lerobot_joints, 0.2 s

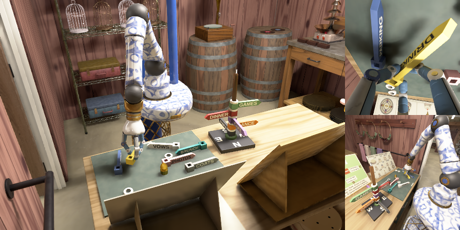R joints 36 30 5 120 -14 16 -76, 448 -246 70, 21 -16 -97, 54 84 -2, 25, tips 0 -13 148, 14 11 148, -26 16 147. Torso joints 589. Base. Camera 1335 -412 731, -82 32 -48, 38 92 -4
{"j1.pos": 35.5, "j2.pos": 29.8, "j3.pos": 4.7, "j4.pos": 120.0, "j5.pos": -14.5, "j6.pos": 15.6, "j7.pos": -75.7, "grip.pos": 18, "thumb_x.pos": 0.0, "thumb_y.pos": -12.9, "thumb_z.pos": 148.1, "index_x.pos": 14.4, "index_y.pos": 10.9, "index_z.pos": 147.5, "middle_x.pos": -25.7, "middle_y.pos": 16.4, "middle_z.pos": 146.9, "t1.pos": 589.0, "forward.pos": 0.0, "left.pos": 0.0, "turn_left.pos": 0.0}

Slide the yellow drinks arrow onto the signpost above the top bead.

{"j1.pos": 44.8, "j2.pos": 22.2, "j3.pos": 15.5, "j4.pos": 120.3, "j5.pos": -12.4, "j6.pos": 23.4, "j7.pos": -87.8, "grip.pos": 6, "thumb_x.pos": 0.0, "thumb_y.pos": 1.6, "thumb_z.pos": 140.7, "index_x.pos": 9.7, "index_y.pos": 0.8, "index_z.pos": 143.7, "middle_x.pos": -20.9, "middle_y.pos": 8.7, "middle_z.pos": 145.1, "t1.pos": 589.0, "forward.pos": 0.1, "left.pos": -0.1, "turn_left.pos": 0.0}
